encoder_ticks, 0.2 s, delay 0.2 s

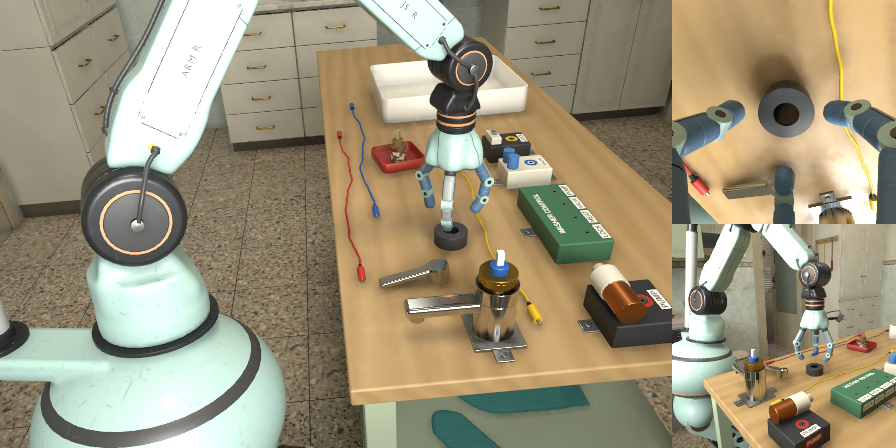R joints 61 25 105 11 46 64, 218 -419 67, 0 1 -100, -67 -74 0, 71, tips 0 -43 147, 37 22 147, -38 22 146. Torso joints 246. Base. Camera -596 -329 562, 84 11 -54, 9 -99 -7
2741,2334,3246,2175,2573,2772,71,0,-43,147,37,22,147,-38,22,146,246,0,0,2048

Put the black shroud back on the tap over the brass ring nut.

2736,2375,3255,2185,2522,2764,63,0,-37,147,32,19,147,-34,19,146,246,0,0,2048
